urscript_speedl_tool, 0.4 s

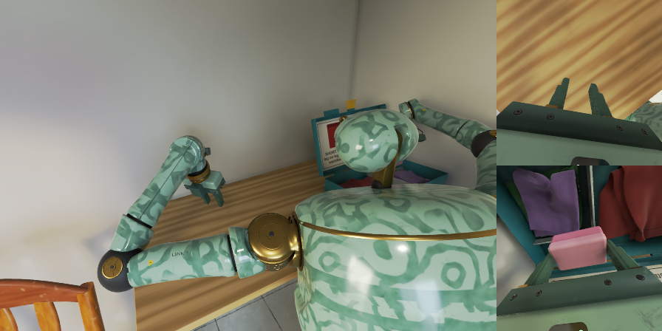R 589 430 972, -9 98 18, -87 1 -50, 93. L -138 391 642, 15 93 35, 92 0 -40, 38. Base. Camera 544, -3 40 92, 100 8 0

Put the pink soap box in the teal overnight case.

speedl(in_tool([-0.008, -0.025, 0.016, 0.00, 0.01, 0.09]), a=5) # right
rq_move(53) # right
speedl(in_tool([0.000, 0.000, 0.000, 0.00, 0.00, 0.00]), a=5) # left
rq_move(166) # left
set_base([0.000, 0.000, 0.000])
